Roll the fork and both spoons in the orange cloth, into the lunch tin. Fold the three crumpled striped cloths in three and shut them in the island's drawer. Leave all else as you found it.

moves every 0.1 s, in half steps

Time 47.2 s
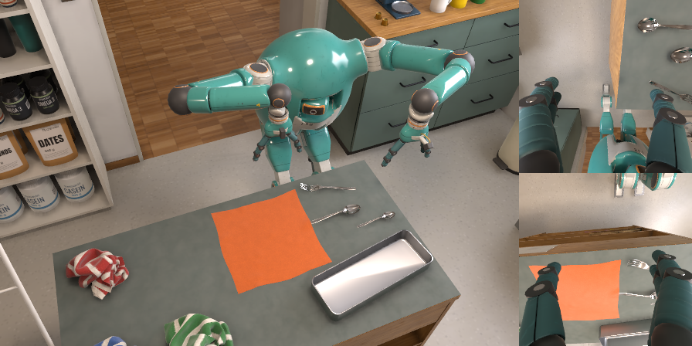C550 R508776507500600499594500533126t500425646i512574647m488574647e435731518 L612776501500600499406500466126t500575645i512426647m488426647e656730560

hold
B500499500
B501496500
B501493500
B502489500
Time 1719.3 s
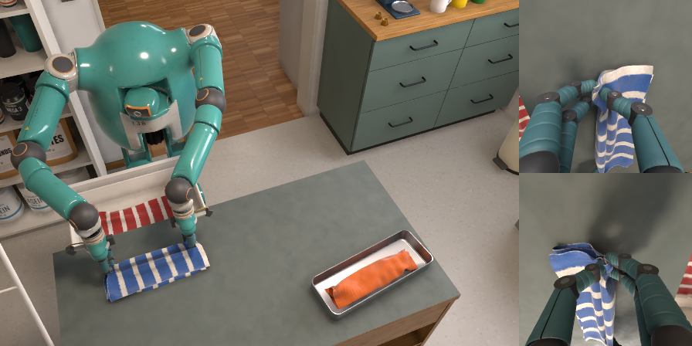C550 R384801414503600492467509594000t500495645i512508647m488508647e327745471 L442802435504600492533491406000t500499644i512480644m488489650e457728511

R500472498500500502500 L502472500
R500468498 L502468500
R500464498 L500466500
R500464498 L500464500
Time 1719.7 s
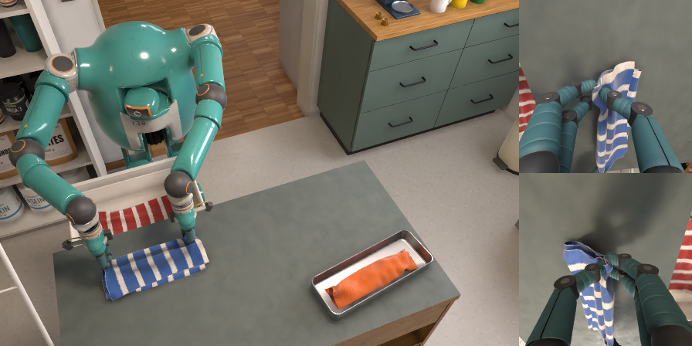C550 R384794414503600492466508594000t500495645i512508647m488508647e328741470 L442794435503600492533491406000t500499644i512480644m488489650e458724511

R500466500500500500500 L500464500
R499464504 L499464504
R497462507 L498462511
R496458511 L497458515
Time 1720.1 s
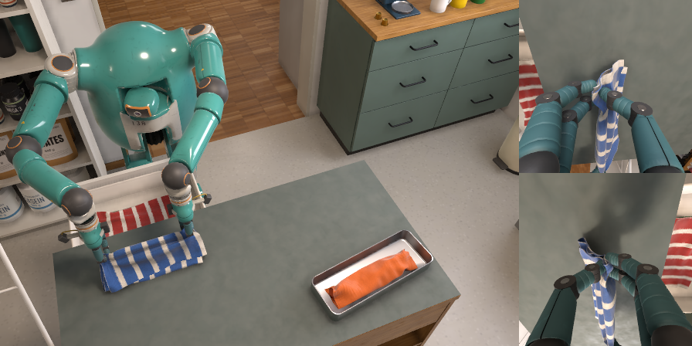C550 R383786415503600492466509594000t500495645i512508647m488508647e327737470 L441786436503600492533491406000t500499644i512480644m488489650e460718512

R495456515 L494458520
R493458518 L494458522
R491460518 L494460522
R494474511 L496474513502500500500
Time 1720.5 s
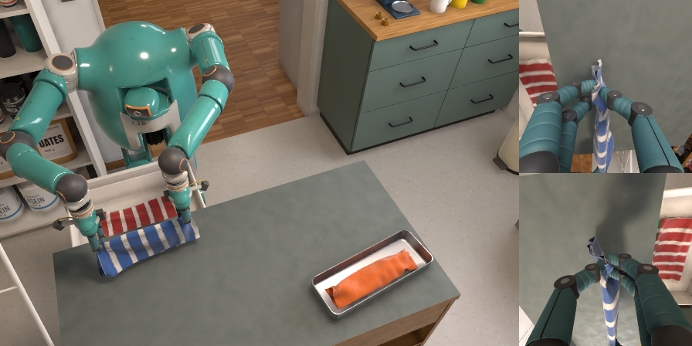C550 R382776418503600492466509594000t500495645i512508647m488508647e324733470 L440776440503600491533491406000t500499644i512480644m488489650e464710515

R499492504 L499492504
hold
hold
hold
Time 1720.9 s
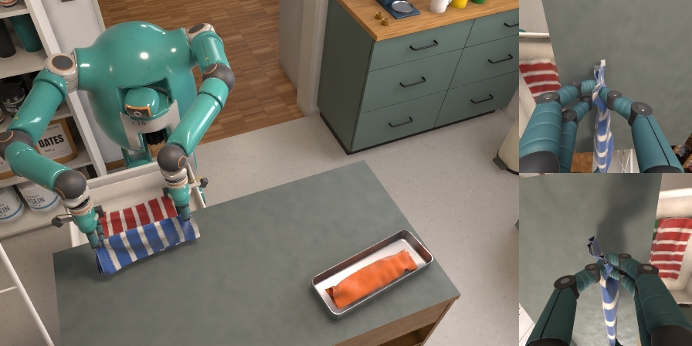C550 R382775419503600492467508594000t500495645i512508647m488508647e323733470 L440775440503600492533492406000t500499644i512480644m488489650e464709515

hold
hold
hold
hold
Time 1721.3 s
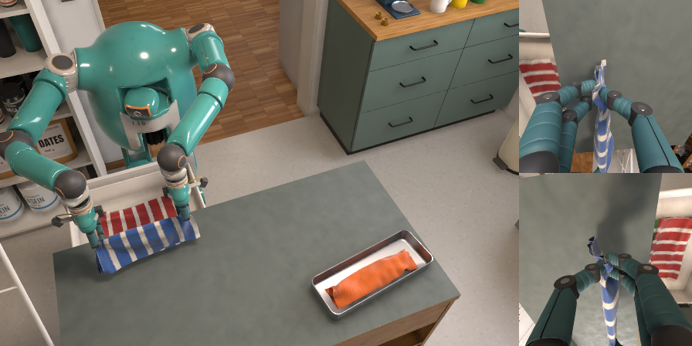C550 R382775419503600492466509594000t500495645i512508647m488508647e323733470 L440775440503600492533492406000t500499644i512480644m488489650e464709515

hold
hold
R491498518 L491498518
R484496536 L483494536
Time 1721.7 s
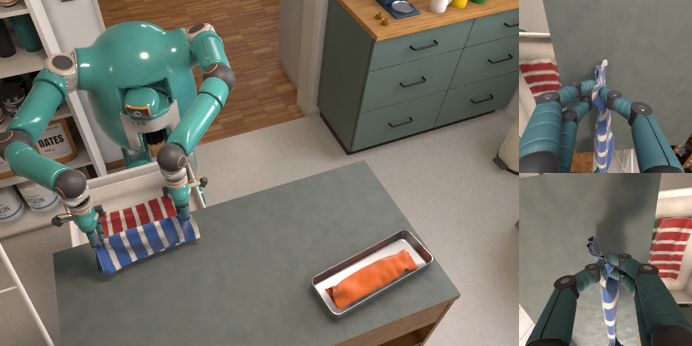C550 R381775420503600492466508594000t500495645i512508647m488508647e322733470 L439775442503600492533492406000t500499644i512480644m488489650e465708515

R480494545 L480492545
R479496547e455498511 L480496547
R478498545e455496511 L479498547
R478500545 L478498545
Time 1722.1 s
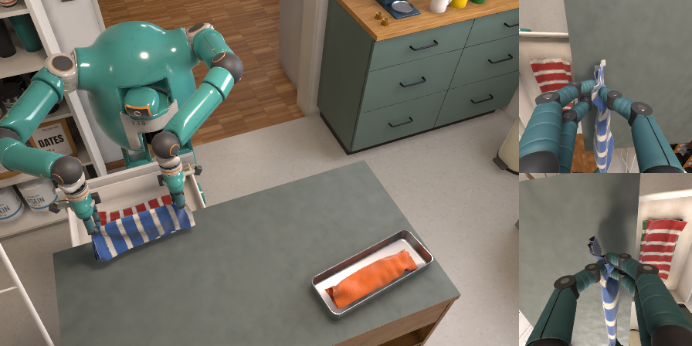C550 R376774431503600491467509594000t500495645i512508647m488508647e310733473 L434774453503600492533491406000t500499644i512480644m488489650e472701520

R477502547 L479500547
R475500548 L477500547
R473502552 L471504552
R470506557 L470506557502498502500e505476513
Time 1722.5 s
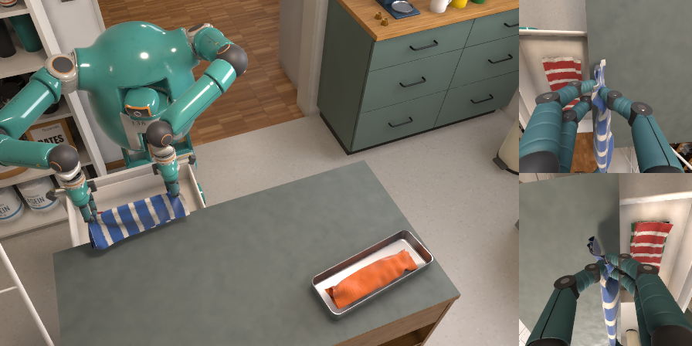C550 R371774441503600491467509594000t500495645i512508647m488508647e303734475 L429774462503600492533491406000t500499644i512480644m488489650e474698522

R470510555 L470510557
R471512552504500501500 L471512552
R476516543 L476518543504500501500
R480520532 L482520532
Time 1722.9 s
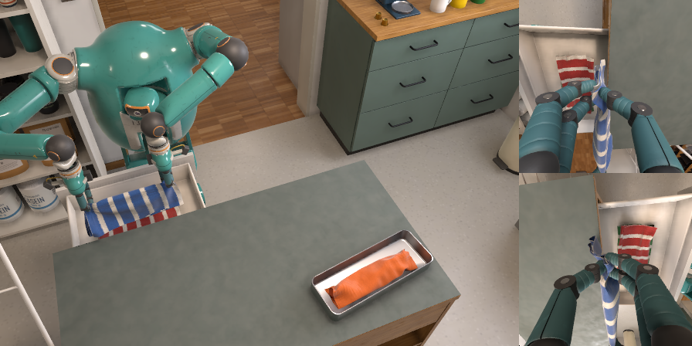C550 R365777452502600493467508594000t500495645i512508647m488508647e294734480 L422777473503600493534492406000t500499644i512480644m488489650e474694524

R485530525 L485530525
R487538519504502501500 L488538521502500500500
R491544514 L493544516
R494546509 L496546511502500502500
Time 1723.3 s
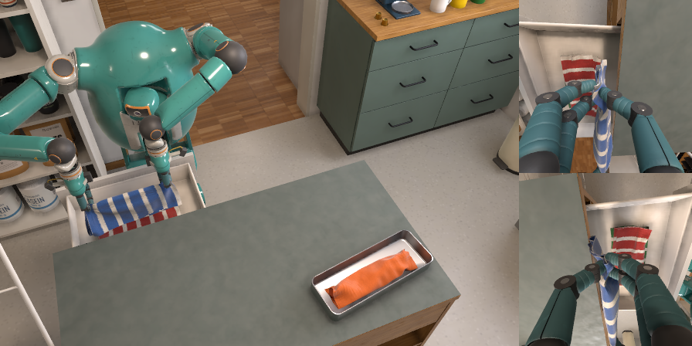C550 R362785457502600495467506594000t500495645i512508647m488508647e290737482 L420785478503600494534494406000t500499644i512480644m488489650e474697522

R497544507 L497544507502500502500
R499538504 L499540504
R498536502 L498536502
R498536502 L500536500
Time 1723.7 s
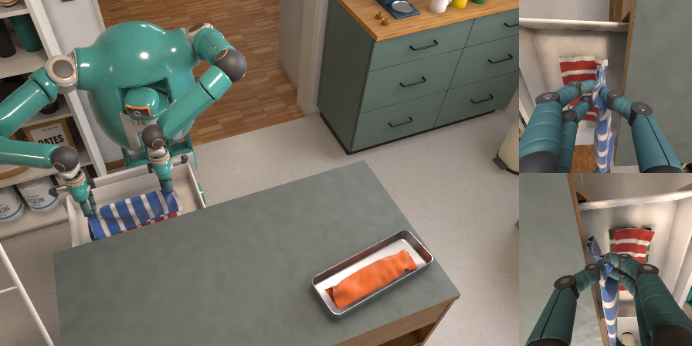C550 R362794458502600495467506594000t500495645i512508647m488508647e289741483 L419794479502600495534495406000t500499644i512480644m488489650e473701520

R498536502 L500534502
R500532500 L500532502
R500530500 L500532502498500500500
R498530500498500498500 L500530500498500498500
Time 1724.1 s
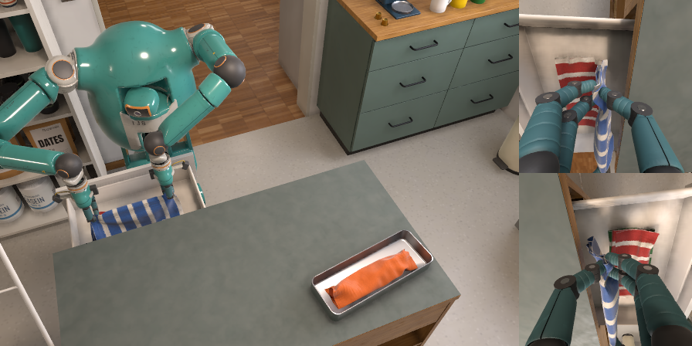C550 R362801458502600495467506594000t500495645i512508647m488508647e289744484 L419801479502600495534494406000t500499644i512480644m488489650e472706518

R498530502 L500528500
R498526502 L500524502
R500514500 L500516502498500500500
R500504500
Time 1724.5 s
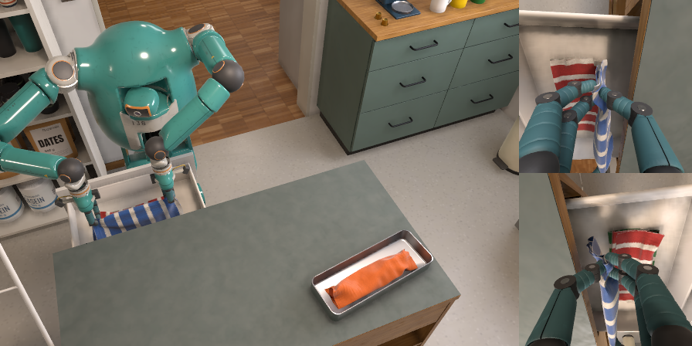C550 R362806458503600494467506594000t500495645i512508647m488508647e289747485 L419806479502600494534493406000t500499644i512480644m488489650e471708517

hold
hold
hold
hold
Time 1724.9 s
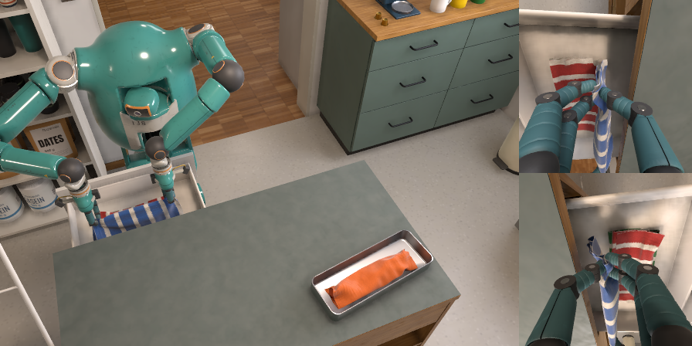C550 R362806458503600494467507594000t500495645i512508647m488508647e289747485 L419806479502600493534493406000t500499644i512480644m488489650e471708517

hold
hold
hold
hold
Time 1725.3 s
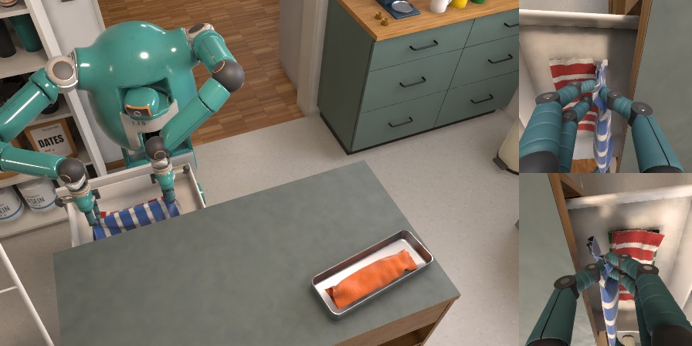C550 R362806458503600494467507594000t500495645i512508647m488508647e289747485 L419806479502600493534493406000t500499644i512480644m488489650e471708517

R498512500498500500500 L500512502
R496522503 L499522504
R497526507498498500500 L500526508500502498500
R498524509 L498524509498502498500e491502496
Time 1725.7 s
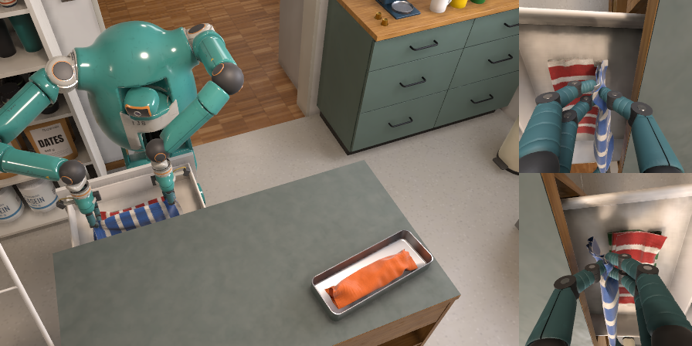C550 R361810459502600493466508594000t500495645i512508647m488508647e288748485 L419810480503600493533492406000t500499644i512480644m488489650e471710516

R494524511498500498500 L498524511
R494522511 L496522513498500500500
R494520513498500500500 L495520517
R493522518498500500500 L496520519
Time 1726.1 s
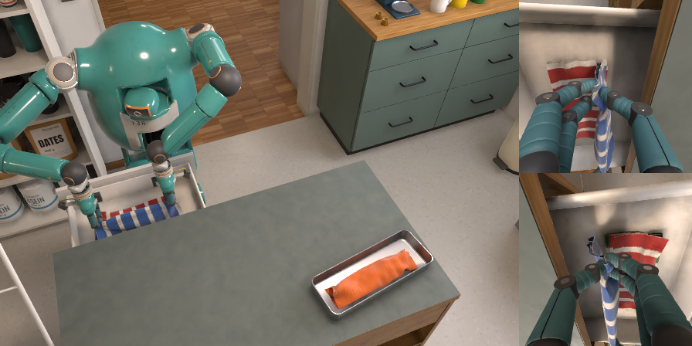C550 R360816462503600491466509594000t500495645i512508647m488508647e286751487 L418815484503600491533491406000t500499644i512480644m488489650e469712515

R492520520 L496520519498500498500
R492520520498500498500 L494520522
R492520520 L494520522
R492520520 L494522522
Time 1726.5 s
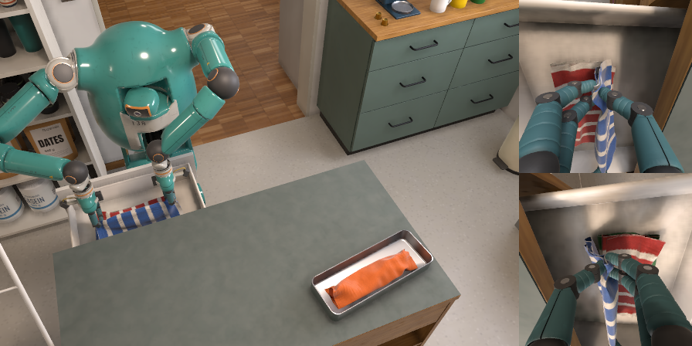C550 R359820466504599490466511594000t500495645i512508647m488508647e284752489 L416819487504599490533490406000t500499644i512480644m488489650e467713515

R492520520 L494522520
R492522520 L494520522
R492522522 L492520522
R492520522 L494520522
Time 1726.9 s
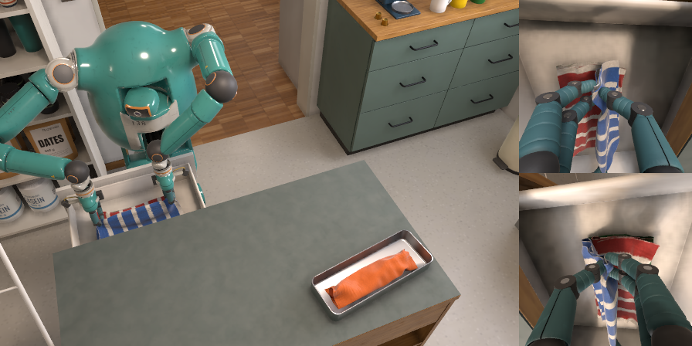C550 R357824470504599490466511594000t500495645i512508647m488508647e282754491 L415824492503599490533490406000t500499644i512480644m488489650e466716514

R492520522 L494520522
R492520520 L494520522
R492520520 L494520522
R492520520 L494520522
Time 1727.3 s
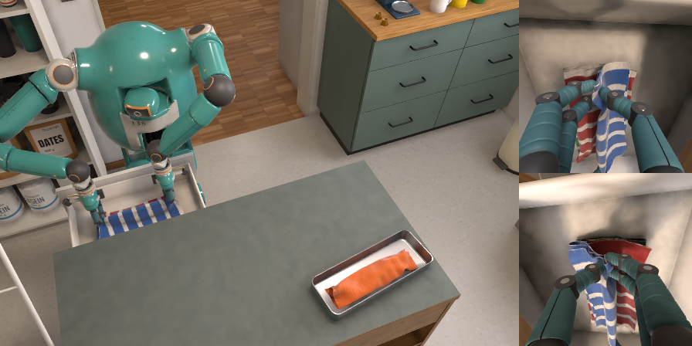C550 R355829475504599490466511594000t500495645i512508647m488508647e281756493 L413828496503599490533490406000t500499644i512480644m488489650e464719513

R492518520 L494518522e487508496
R492518520 L494518520
R493516518 L493516518
R493516518500500502500 L496516519
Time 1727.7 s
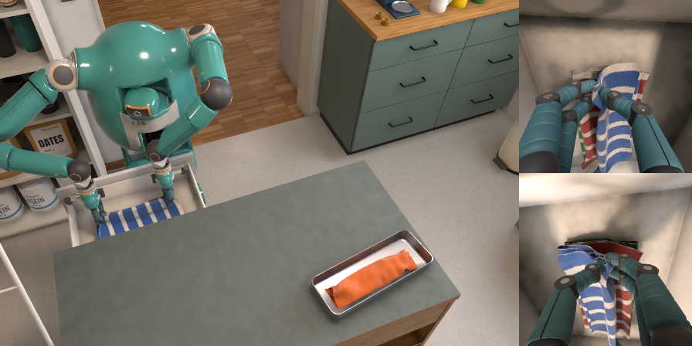C550 R354833479504599490466511594000t500495645i512508647m488508647e279757495 L411832501503599490533490406000t500499644i512480644m488489650e462721512

R495514515 L497514517502500500500
R494512513502500502500 L497512515
R492512514 L496510513
R494510513 L496510513502500500500
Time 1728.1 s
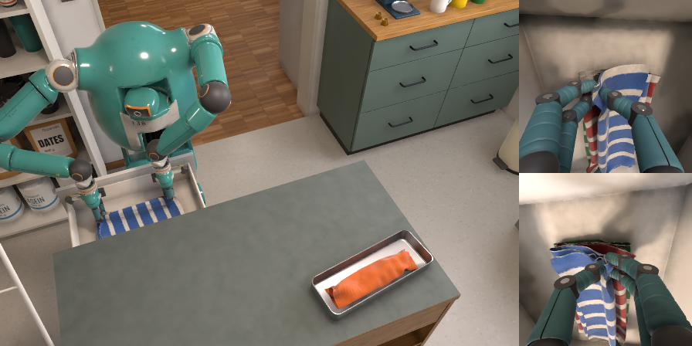C550 R353835482503600491466510594000t500495645i512508647m488508647e279759497 L410835504503600491533490406000t500499644i512480644m488489650e461724512

R496506509
L500502502
hold
hold
R498500502502502500500t500522486i500481490m500481490 L499500504502500502500t500481487m500528486
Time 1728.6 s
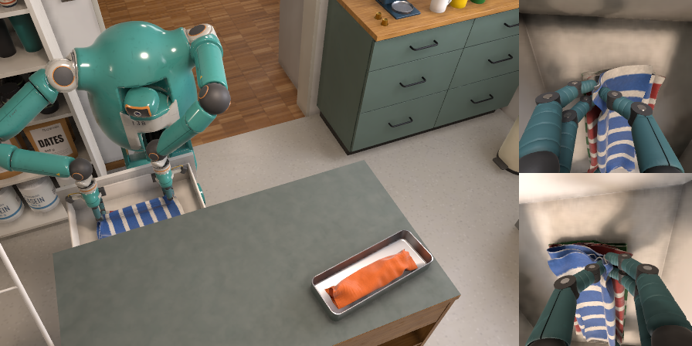C550 R352836484503600491466509594000t500495645i512508647m488508647e278759497 L410836505503600492533491406000t500499644i512480644m488489650e461724512

R497500507502502502500t500508493i500493495m500492495 L498502509t500496495i500503501m500515492
R497500507502500502500t500492499i500506499m500505499 L498502509502498502500t500514500i500502502m500499496
R498502509502500502500t500486500i500510500m500510500 L498500509t500519501i500502502m500493497
R496502509504500501500t500485502i500512501m500511501 L498500509502500502500t500520502i500501502m500491498
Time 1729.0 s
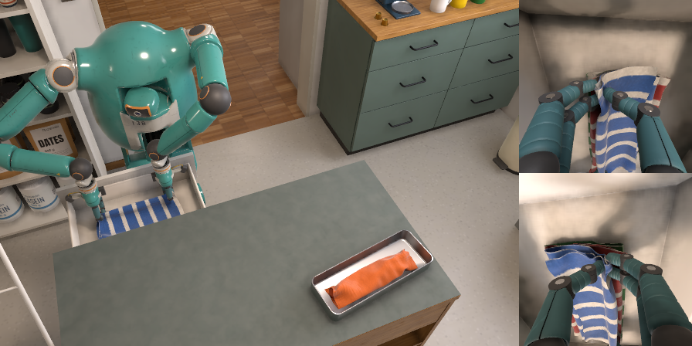C550 R352837485502600493467507594005t500489644i512511646m488511646e278759497 L410836507502600494534493406007t500509644i512481646m488489646e461725512

R498500511t500490502i500508501 L496502509
R498500509502500500500t500497500i500503500m500503500 L495502507502500502500t500504501m500497500
R498500511502502500500 L495500507
R498500511t500501500 L495500507502500502500t500498500
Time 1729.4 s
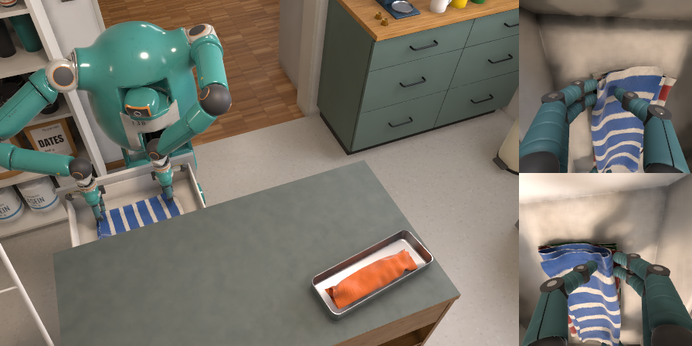C550 R351837487502600495467505594021t500480645i512518647m488519646e278759498 L409837509501600495534495406022t500521645i512482647m488482646e461726512

R498498509502500502500 L496500509
R498498509504500501500 L498498509502500500500t500499500
R498498509 L498498509502500500500
R498498509502500500500 L498498509502500502500e496494499
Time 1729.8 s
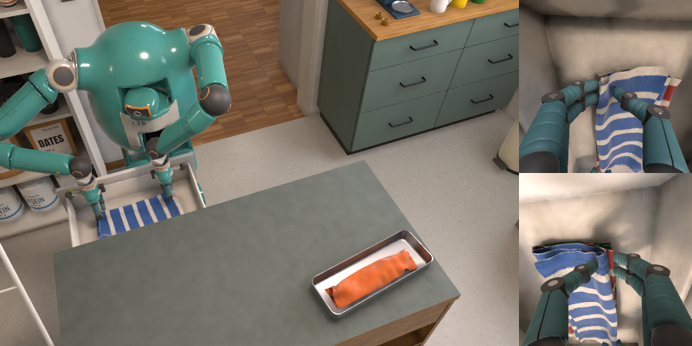C550 R350836489501600497467503594021t500481646i512518646m488518646e277759498 L408836511501600497533496406020t500519645i512482647m488482646e461726512

R498498509502500502500 L498498509502500502500
R496498509 L498498509
R498498509 L498498509502500500500
R497498507502500500500
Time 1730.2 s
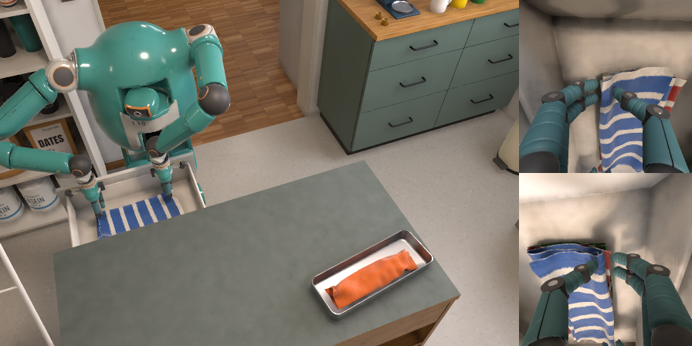C550 R350836491501600498467502595021t500481646i512518646m488518646e277759498 L407836513501600498533498406020t500519645i512482647m488482646e460725511

L498500500
hold
L500500500
L500498500
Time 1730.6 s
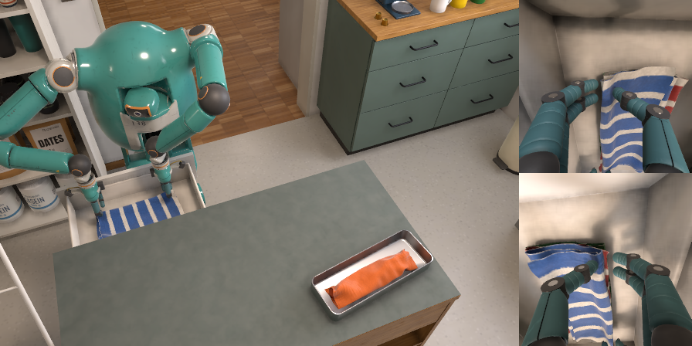C550 R349836492501600499467501594021t500481646i512518646m488518646e277758498 L407836513501600498533498406020t500519645i512482647m488482646e460725511

R500490500 L500490500502500502500
R500480500502498502500 L500480500
R502472498 L502472500
R502470498 L504470497502500500500
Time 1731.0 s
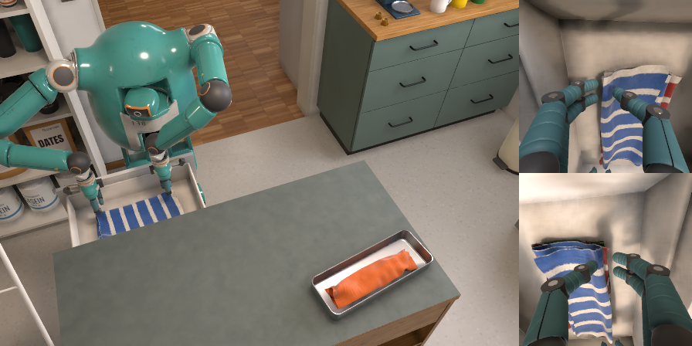C550 R350831491500600500466500594021t500481646i512518646m488518646e277756497 L407831513500600499533500406020t500519645i512482647m488482646e462722512

R502468491 L504468491
R505468485 L505466485
R508464476 L508464478
R509464474 L509462474
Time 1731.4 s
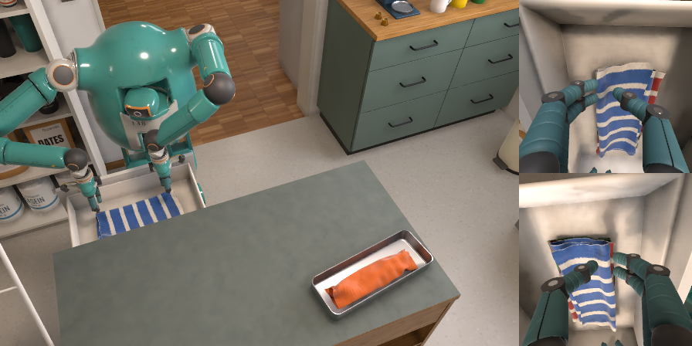C550 R351823488500600500467500594021t500481646i512518646m488518646e277752495 L409823509500600500533500406020t500519645i512482647m488482646e464716513

R507476482 L505476483
L501492494
hold
hold
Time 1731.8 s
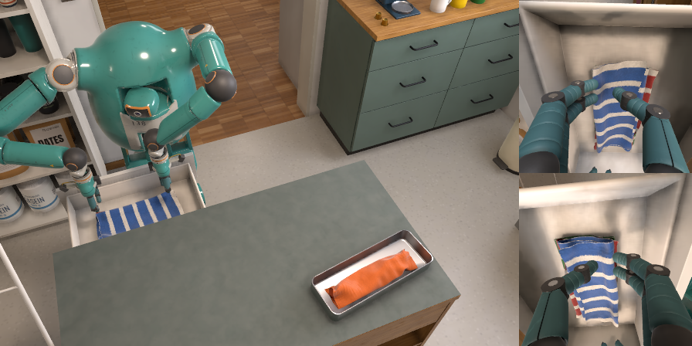C550 R351821486500600500467500594021t500481646i512518646m488518646e278750494 L409821507500600500533500406020t500519645i512482647m488482646e466714514

R504488489t500505500i500496500m500496500 L508484488
R508474480496500499500i500495500 L516466477e516472511
R510470476t500506500m500496500 L517460472e519468515
R509474474496500499500t500506500i500495500m500496500 L517464472e521476514
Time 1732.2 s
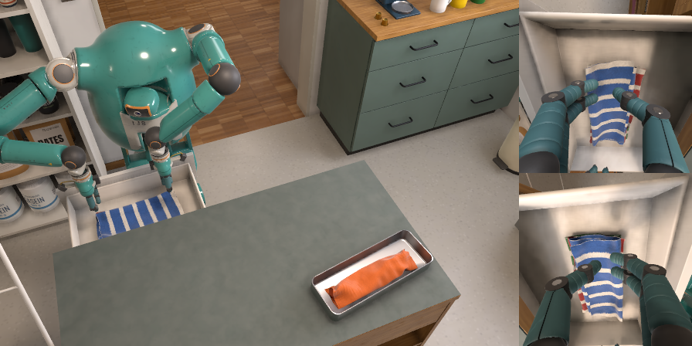C550 R353816482501600497467503594011t500486646i512514647m488515646e279748493 L412814503500600500533500406020t500519645i512482647m488482646e469710516

R509478474493500497500t500505500i500495500m500496500 L521468471e523480512
R511480471493500497500t500506500i500495500m500496500 L523470469498498500500
R510482469491500498500t500506500i500495500m500495500 L523470469496500499500
R512482469489500496500i500495500m500495500 L522470467493500497500
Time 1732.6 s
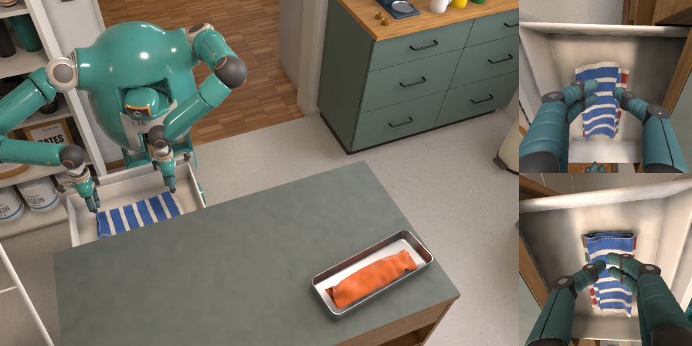C550 R355812475503600491467509594000t500493646i512508647m488510646e280747491 L417808496501600498533498406020t500519645i512482647m488482646e473706519

R513486471487500496500i500495500m500495500 L524474467493500497500
R512488469487500496500m500495500 L526476466494500499500
R514490467489500496500t500504498i500497499m500498499 L528476466494500499500
R514492469489500496500t500510495i500493497m500493497 L528480468493500497500
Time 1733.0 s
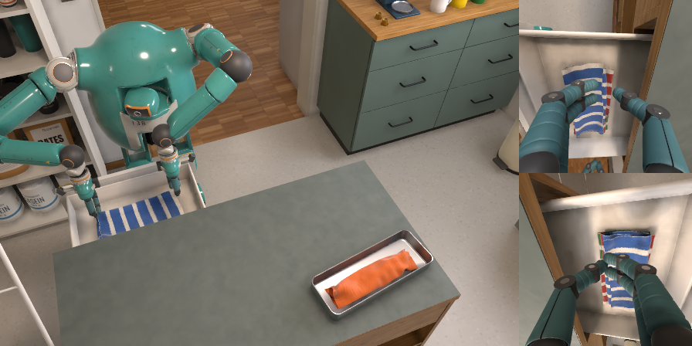C550 R358809468506598483467518593000t500495645i512505647m488506646e281746490 L423802489502600493533493406020t500519645i512482647m488482646e477703521

R508496480t500516491i500488494m500489494 L518488478
R503498493498500498500t500514493i500489495m500490496
Rt500506497i500495497m500496498
Rt500500501i500500499m500501500
Rt500499500i500500499m500501500
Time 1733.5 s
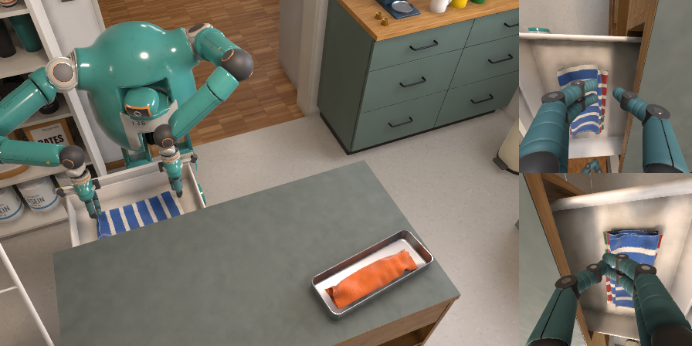C550 R359809467507598481467520592000t500497645i512505646m488505646e281746490 L425801487502600492533492406020t500519645i512482647m488482646e478702522

Ri500499500
Rt500501499 B497500500
B488500500
B475501500
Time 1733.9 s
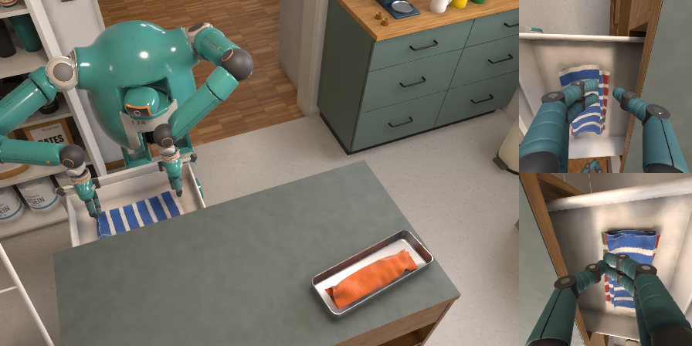C550 R358809469506598481467520592000t500496645i512505646m488506646e281746492 L424802489502600492533492406020t500519645i512482647m488482646e477702524

Ri500498499m500499500 B462501500
B451501500
B444500500
B439500500
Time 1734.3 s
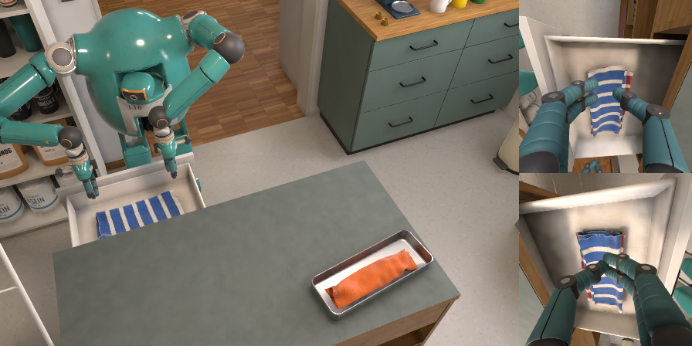C550 R351809491507598481467520592000t500496645i512505646m488506646e274746511 L416801511502600492533492406020t500519645i512482647m488482646e471702543

B438501500
B440501500
B445501500
B452501500
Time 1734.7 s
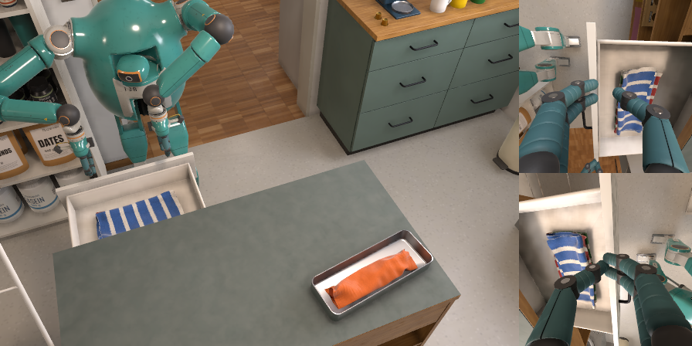C550 R342809515507598480467521592000t500496645i512505646m488506646e265746536 L408801535503600492533491406020t500519645i512482647m488482646e462702568

B462501500
B474500500
B487500500
hold
